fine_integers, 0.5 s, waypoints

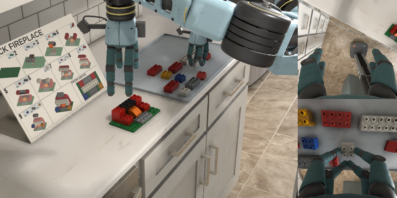R 276 -486 962, 0 -1 -100, -38 -92 0, 26, tips 19 -20 130, 19 22 131, -19 5 131, -19 -5 131. L 452 289 1274, 0 0 -100, 0 -100 0, 112, tips 19 66 131, 19 -66 131, -19 -66 131, -19 66 131. Base. Camera 315 1206 1726, 8 -87 -48, -100 -8 -1
27566,-48557,96233,30765,-6090,45,2608,1907,-2039,13047,1857,2189,13058,-1857,520,13086,-1857,-541,13088,45229,28887,127422,-31413,-29,35,11170,1858,6611,13104,1857,-6609,13104,-1857,-6608,13104,-1857,6615,13101,0,0,0

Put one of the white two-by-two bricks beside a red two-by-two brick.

34888,-34232,101679,30769,-6470,10,1162,1904,-1019,12724,1857,436,12424,-1857,-1342,12091,-1857,1244,12168,45242,29001,127393,-31429,-29,42,11170,1858,6611,13104,1857,-6609,13104,-1857,-6609,13104,-1857,6615,13101,-3,-14,-1
